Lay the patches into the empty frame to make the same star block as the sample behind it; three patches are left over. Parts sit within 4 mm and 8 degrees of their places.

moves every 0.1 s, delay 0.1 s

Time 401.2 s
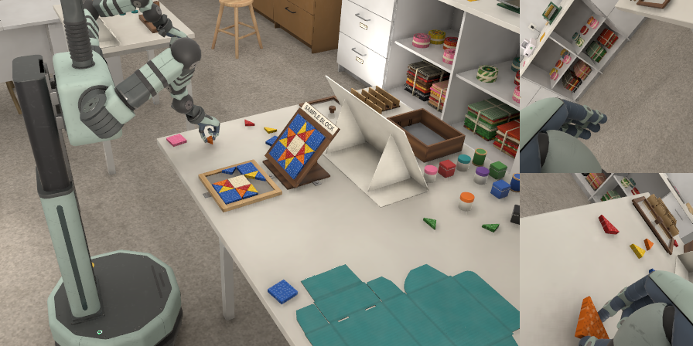C535 R458761671499600500586501551009t513523604i513554605m505537557r492534551e448659621 L423720767500600500414500449080t513510603i518411604m503411605r489410602e338676761

R522482459500492500500
R527494452501490500500
R529499449501490500500e513511420
R529500448500489500500e505516419
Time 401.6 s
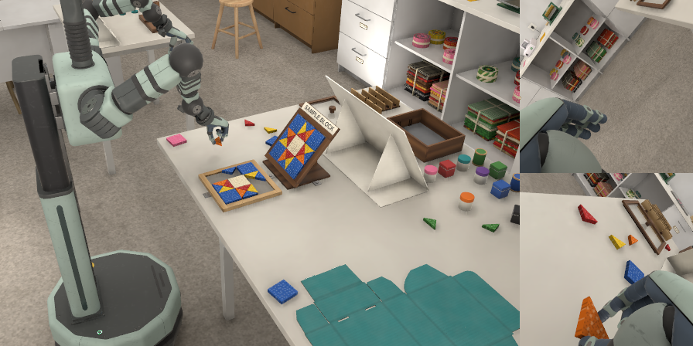C535 R468755654499600500579501561009t513523604i513554606m505537556r492535550e452654597 L423720767500600500414500449080t513510603i518411604m503411605r489410602e338676761

R528499448500489500500e495517424
R527500450500490500500e489519433
R524503455500491500500
R521508462500493500500
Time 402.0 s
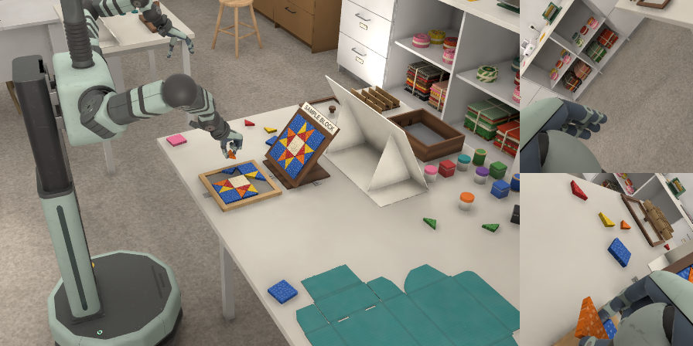C535 R479755633498600501569501572009t513523604i513554606m505537556r492535550e451661564 L423720767500600500414500449080t513510603i518411604m503411605r489410602e338676761

R513514478500496500500
R504518492
R499513499
hold
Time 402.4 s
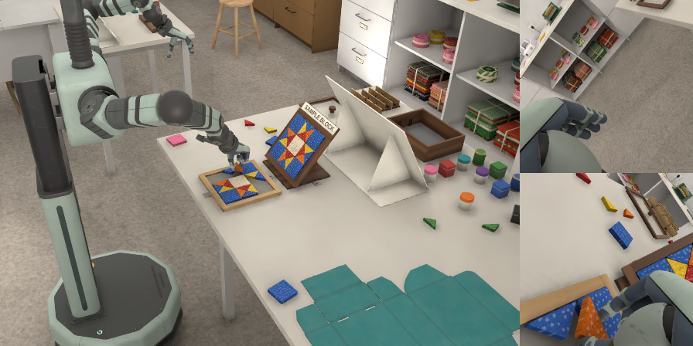C535 R484762625498600501565501576009t513523604i513554606m505537556r492535550e449668555 L423720767500600500414500449080t513510603i518411604m503411605r489410602e338676761

hold
hold
R500500499
R500502499500499500500
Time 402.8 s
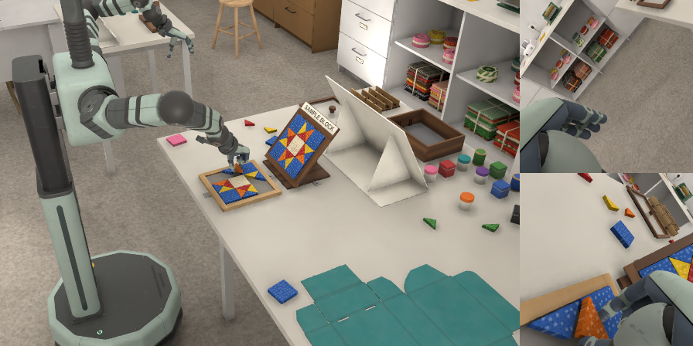C535 R483762625498600501566500575009t513523604i513554606m505537556r492535550e449668555 L423720767500600500414500449080t513510603i518411604m503411605r489410602e338676761

R500503499
hold
R499501500
R499502500
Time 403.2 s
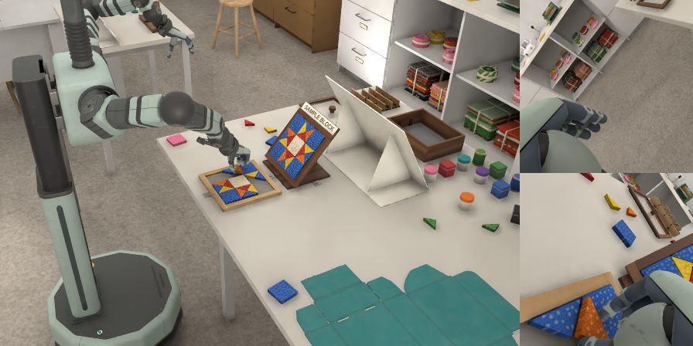C535 R484763625498600501565501576009t513523604i513554606m505537556r492535550e450669555 L423720767500600500414500449080t513510603i518411604m503411605r489410602e338676761

hold
R499501499
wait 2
Rt500503499i501497499
R499500499t500499500i500499500
Ri500501500
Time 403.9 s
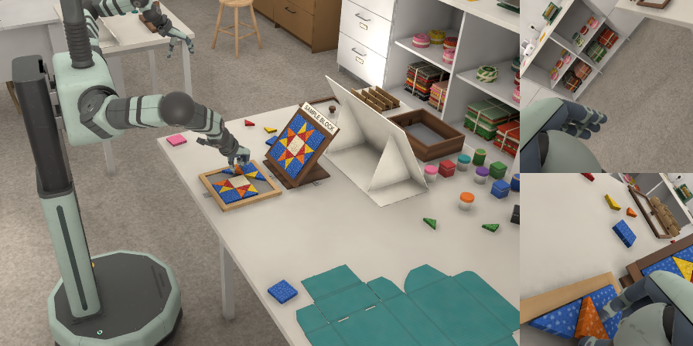C535 R484763625498600501565500576010t513523604i513554605m505537556r492535550e450669555 L423720767500600500414500449080t513510603i518411604m503411605r489410602e338676761

hold
Rt500499500i500502500
Ri500502500
Rt500495500i500507500
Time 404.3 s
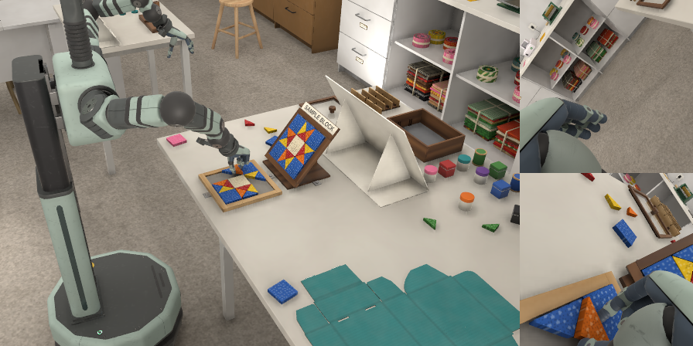C535 R484763625498600501565500576012t513521605i513555605m505537556r492535550e450669555 L423720767500600500414500449080t513510603i518411604m503411605r489410602e338676761

Rt500494500i500510500m500500502r500499502
Ri500510500m500500504r500499504
Rt500498500i500507500m500500505
R499498499i500504500r500500503
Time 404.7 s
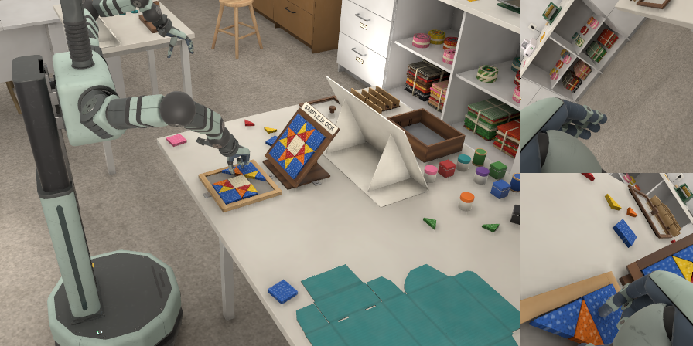C535 R484763625498600501565501576021t512516605i513564605m505536558r492534552e450669555 L423720767500600500414500449080t513510603i518411604m503411605r489410602e338676761

R499488499
R500477503500499499500i500498500m500500501
R501478521499497499500i500496500
R502485540499495500500t500501500i500499500
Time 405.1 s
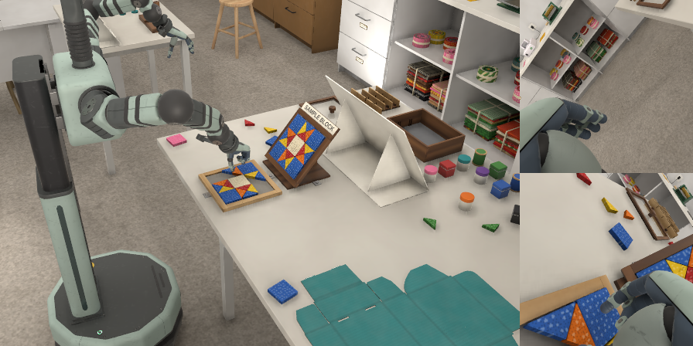C535 R484759626498600501565500576023t512515604i513567605m505537562r492534555e448666555 L423720767500600500414500449080t513510603i518411604m503411605r489410602e338676761

R504493552500494500500t500499500i500499500
R504497556500493500500t500499500
R503499556500493500500e515504549
R502499555500492500500
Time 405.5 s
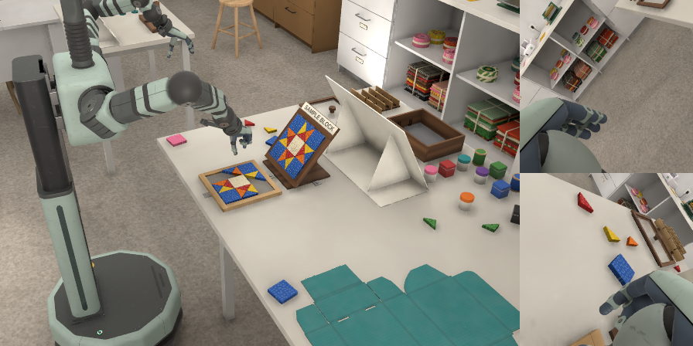C535 R486755646499600500558501582023t512515604i513564605m505536562r492534555e454662573 L423720767500600500414500449080t513510603i518411604m503411605r489410602e338676761

R502499554501492499500
R503498554501491499500
R503498554500491500500
R504499555500492500500
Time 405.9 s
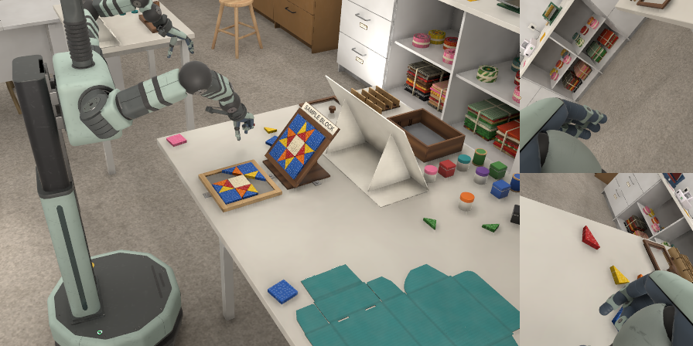C535 R488755672499600499546501589023t512515604i513564605m505536562r492534555e458665599 L423720767500600500414500449080t513510603i518411604m503411605r489410602e338676761

R504499555500493499500
R503499553501493499500
R503499547501494499500
R503499541500495500500
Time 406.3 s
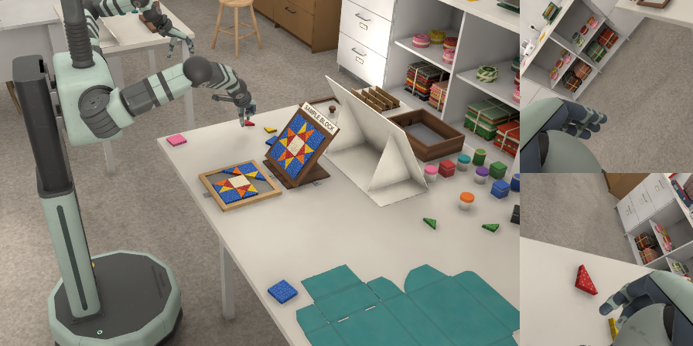C535 R490754693499600499537501593023t512515604i513564605m505536562r492534555e456670614 L423720767500600500414500449080t513510603i518411604m503411605r489410602e338676761

R502499531500496500500
R501499522501497499500
R500499511
hold
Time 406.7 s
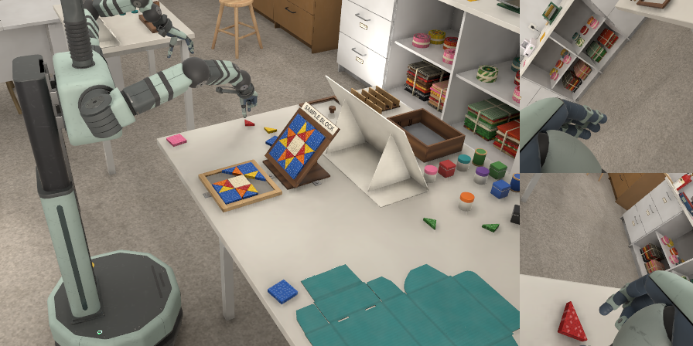C535 R491754708500600499531501595023t512515604i513564605m505536562r492534555e452677627 L423720767500600500414500449080t513510603i518411604m503411605r489410602e338676761

R500498498
hold
hold
hold
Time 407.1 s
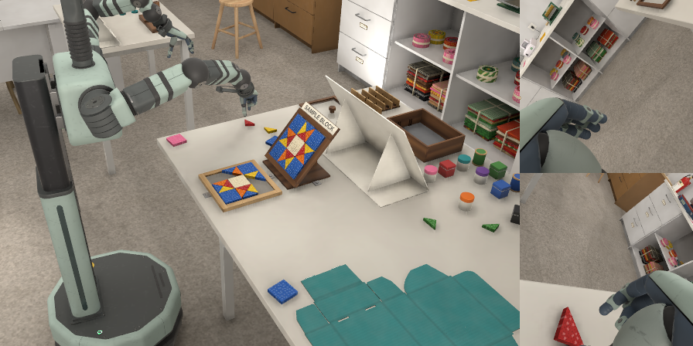C535 R491754709500600499531501595023t512515604i513564605m505536562r492534555e452678628 L423720767500600500414500449080t513510603i518411604m503411605r489410602e338676761

R500500498
hold
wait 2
R500507500
R501516502
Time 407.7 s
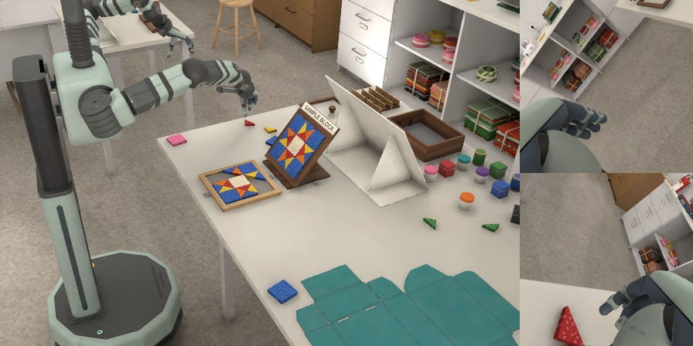C535 R491754709500600499531501595023t512515604i513564605m505536562r492534555e452678628 L423720767500600500414500449080t513510603i518411604m503411605r489410602e338676761

R500522503500500501500
R500523503t500502500i500498500
R500521500t500505500i500495500
R500516499t500508500i500492500
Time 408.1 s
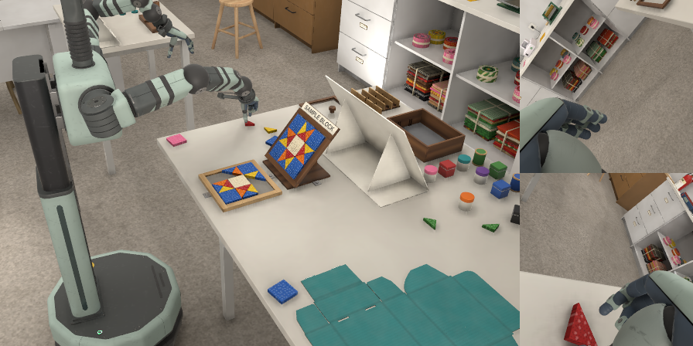C535 R492763711499600499531501595022t512515604i513564605m505536562r492534555e452685631 L423720767500600500414500449080t513510603i518411604m503411605r489410602e338676761

R499508499t500510500i500490500
R499503498t500503499i500497499
R499500498t501505499i501494499m500500498r500500498
Ri501496499m500500497
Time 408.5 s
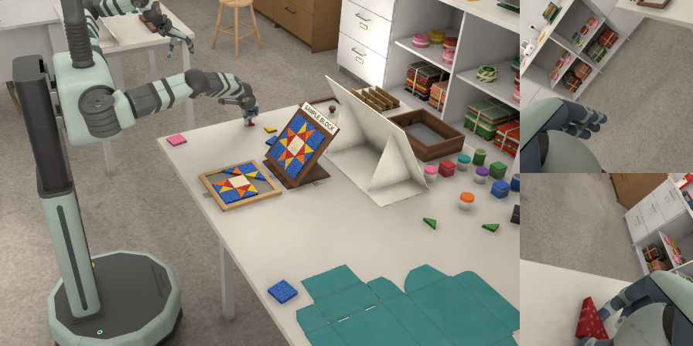C535 R492767711500600499531501595011t512523604i513556605m505536562r492534555e452689632 L423720767500600500414500449080t513510603i518411604m503411605r489410602e338676761

Rr500500497
Ri500496499m500500497
Rt500505499r500500498
Rm500500498r500501498
Ri500495499m500500498
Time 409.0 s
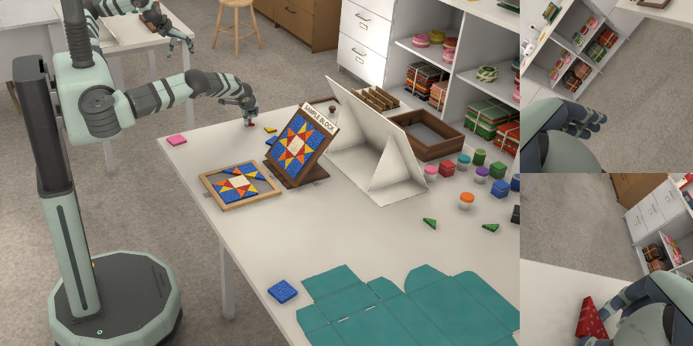C535 R492767711500600499531501595010t513523604i513555605m505537558r492534551e452689632 L423720767500600500414500449080t513510603i518411604m503411605r489410602e338676761

R498500498
Rt501505499r500500499
Ri501495499
R499499499
hold
R499493499500501500500
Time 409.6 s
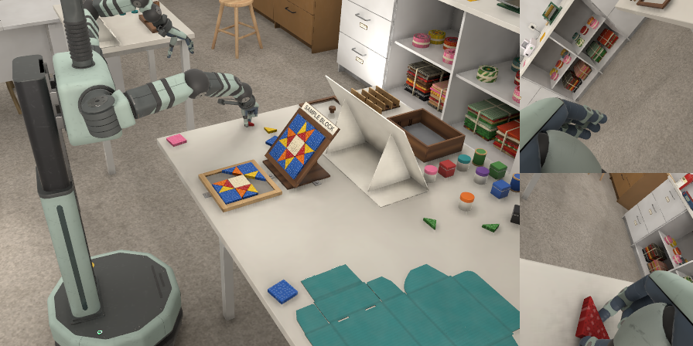C535 R492767711500600499531501595009t513524604i513555605m506537556r492535550e451688632 L423720767500600500414500449080t513510603i518411604m503411605r489410602e338676761

R499483498
R499473491500505500500
R497469480500511500500e507470478
R495475466500518500500e509467469
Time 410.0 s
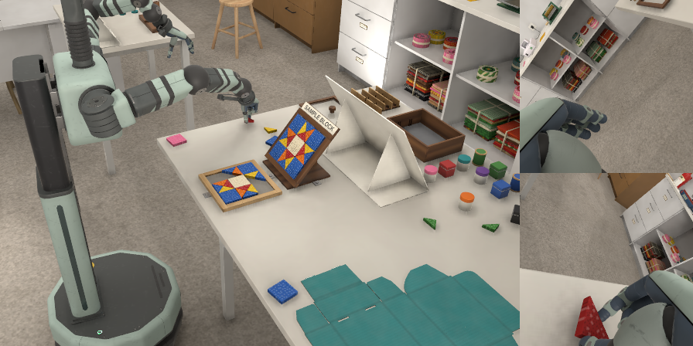C535 R491760709499600499536501593009t513523604i513555605m505537556r492535550e453679627 L423720767500600500414500449080t513510603i518411604m503411605r489410602e338676761

R493486454500524500500
R493494448500529500500
R493498446500531500500
R493499447500533500500
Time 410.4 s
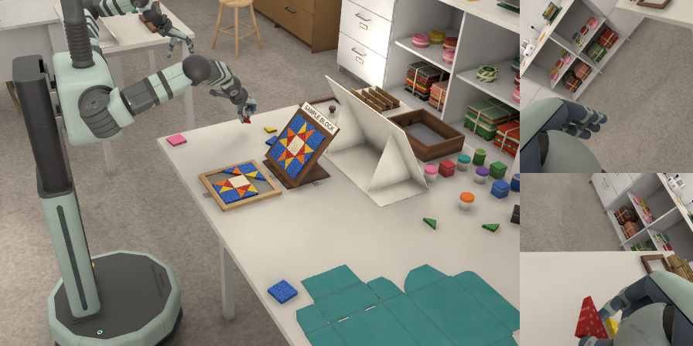C535 R489755689499600500568501574009t513523604i513555605m505537556r492535550e456667613 L423720767500600500414500449080t513510603i518411604m503411605r489410602e338676761

R493500447500534500500
R493500448500535500500
R493500448499535500500
R493500447499535500500
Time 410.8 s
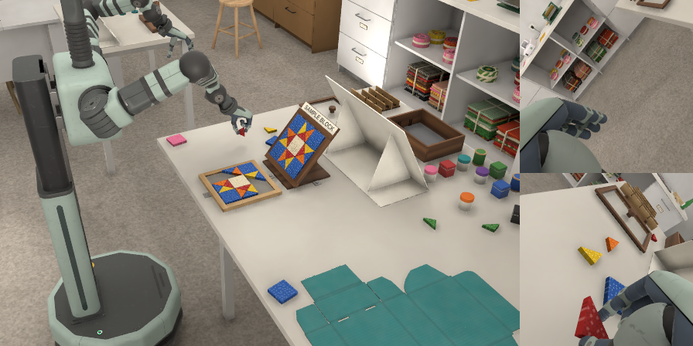C535 R486755670499600501593500538009t513523604i513555605m505537556r492535550e455663608 L423720767500600500414500449080t513510603i518411604m503411605r489410602e338676761

R493500447499535500500e500498497
R493500447500535500500e498495499
R493501446500534501500e491487505
R493501446499533501500e489484505
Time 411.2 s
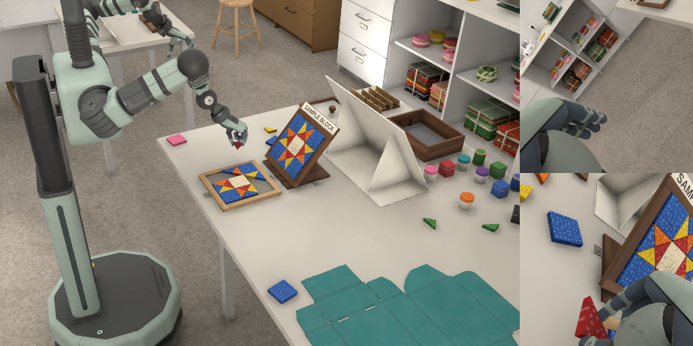C535 R483755646500600501598500482009t513523604i513555605m505537556r492535550e453659606 L423720767500600500414500449080t513510603i518411604m503411605r489410602e338676761

R492501446499531501500e490486502
R493503450499527500500e496492496
R495506457499522500500
R497511470500515500500
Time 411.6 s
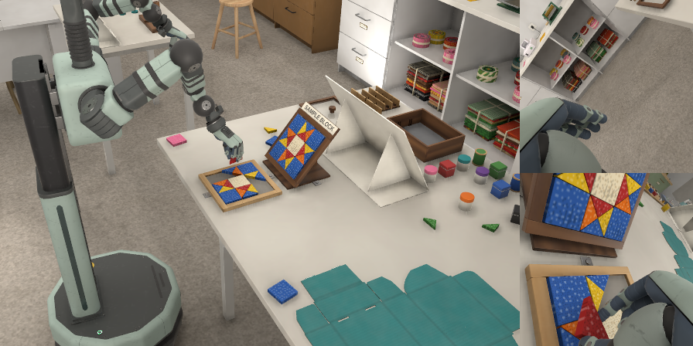C535 R480755627500600500584500446009t513523604i513555605m505537556r492535550e451655606 L423720767500600500414500449080t513510603i518411604m503411605r489410602e338676761

R498516486500507501500
R498515496
Rt500506499
hold
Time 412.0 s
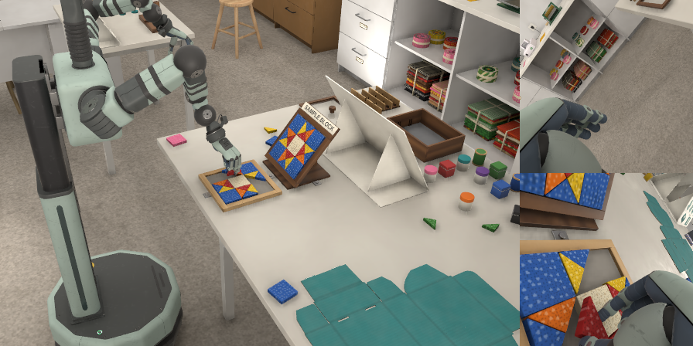C535 R480761619499600500576500435009t513523604i513555605m505537556r492535550e453658605 L423720767500600500414500449080t513510603i518411604m503411605r489410602e338676761

hold
hold
hold
R500500499
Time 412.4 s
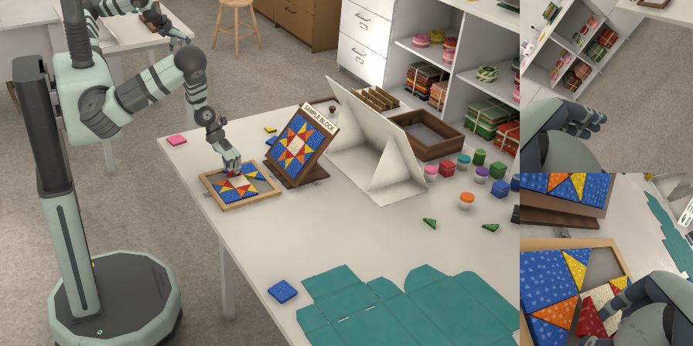C535 R479761619500600500576500435009t513524604i513555605m505537556r492535550e453658605 L423720767500600500414500449080t513510603i518411604m503411605r489410602e338676761

R501500499
hold
R500500499
hold
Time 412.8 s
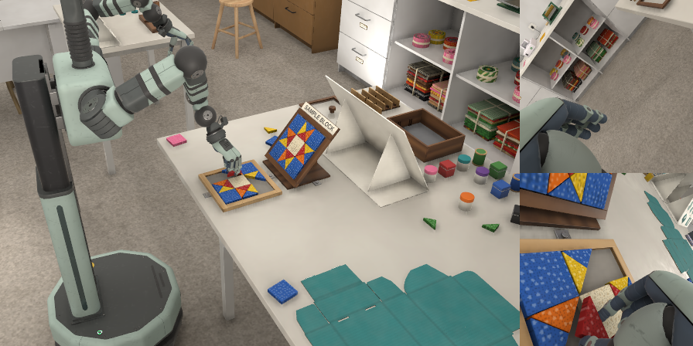C535 R480761619499600500576500435009t513524604i513555605m505537556r492535550e453659605 L423720767500600500414500449080t513510603i518411604m503411605r489410602e338676761

hold
R499501499501500499500
R498503499
R498504499
R499504499t500504499i501496499
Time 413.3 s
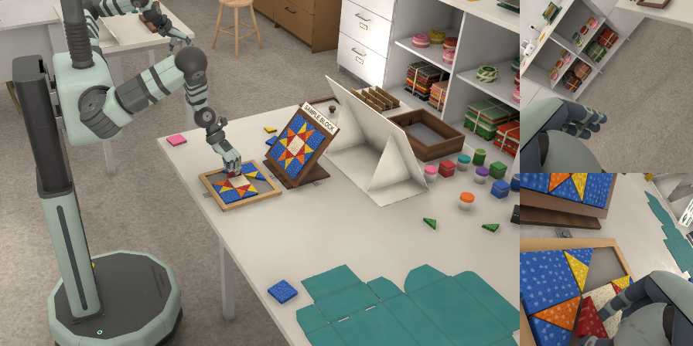C535 R479762619500600500576500435009t513524604i513555605m505537556r492535550e454659605 L423720767500600500414500449080t513510603i518411604m503411605r489410602e338676761

R501502499t500501500i500499500
R502501498t500499500i500501500
R502501498
Rt500499500i500501500
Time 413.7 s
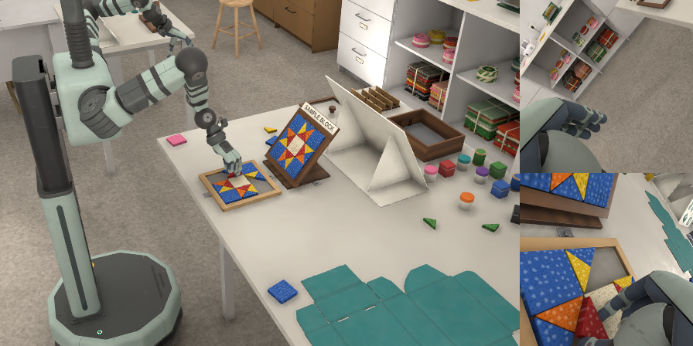C535 R480763619500600500576500435011t512522605i513555605m505537556r492535550e454660605 L423720767500600500414500449080t513510603i518411604m503411605r489410602e338676761

Ri500502500
R499501499t500497500i500505500
Rt501493499i500509500m500500502r500500502
R499501499t500494500i499510501m500500504r500499504
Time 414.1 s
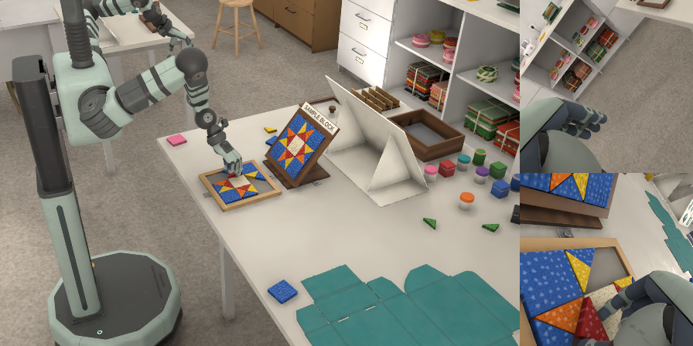C535 R480763619500600501576500435014t512520605i513557605m505537556r492535550e454660605 L423720767500600500414500449080t513510603i518411604m503411605r489410602e338676761

Rt500497500i499509501m500500505r500499504
R500499498i499508500r500500503
R500489498m500500502r500500502
R500479495i500502500
